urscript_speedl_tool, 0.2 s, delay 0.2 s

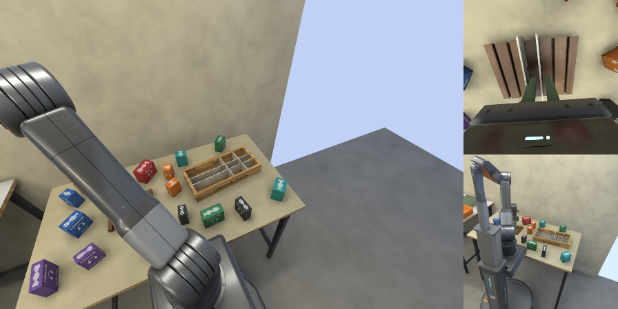R -430 711 425, 0 100 0, 91 0 41, 19. Base. Camera 769, 0 70 72, 100 0 0

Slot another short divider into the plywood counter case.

speedl(in_tool([0.000, 0.000, 0.000, 0.00, 0.00, 0.00]), a=5)
rq_move(212)
set_base([0.000, 0.000, 0.00])
